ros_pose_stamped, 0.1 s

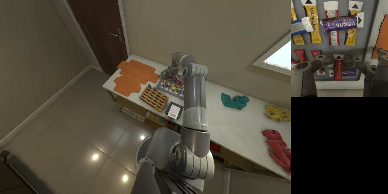R 759 234 827, 1 2 -100, 10 99 2, 23, tips 0 -26 158, 30 114 165, 0 20 160, -30 113 166. Base. Camera 1 184 1659, 45 21 -87, 41 -91 0
pose: {position: {x: 0.7588, y: 0.2340, z: 0.8266}, orientation: {x: 0.049, y: 0.999, z: 0.012, w: 0.004}}
gripper: {position: 0.0229}
thumb: {thumb_x: 0.0000, thumb_y: -0.0259, thumb_z: 0.1578}
index: {index_x: 0.0303, index_y: 0.1137, index_z: 0.1654}
middle: {middle_x: 0.0000, middle_y: 0.0203, middle_z: 0.1600}
ring: {ring_x: -0.0303, ring_y: 0.1130, ring_z: 0.1659}
base: {forward: 0.0000, left: 0.0000, turn_left: 0.000}

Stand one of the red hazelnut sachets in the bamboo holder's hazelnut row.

pose: {position: {x: 0.7529, y: 0.2351, z: 0.8614}, orientation: {x: 0.018, y: 1.000, z: -0.013, w: 0.012}}
gripper: {position: 0.0192}
thumb: {thumb_x: 0.0000, thumb_y: -0.0243, thumb_z: 0.1571}
index: {index_x: 0.0303, index_y: 0.1134, index_z: 0.1656}
middle: {middle_x: 0.0000, middle_y: 0.0181, middle_z: 0.1593}
ring: {ring_x: -0.0303, ring_y: 0.1133, ring_z: 0.1656}
base: {forward: -0.0001, left: 0.0000, turn_left: 0.000}
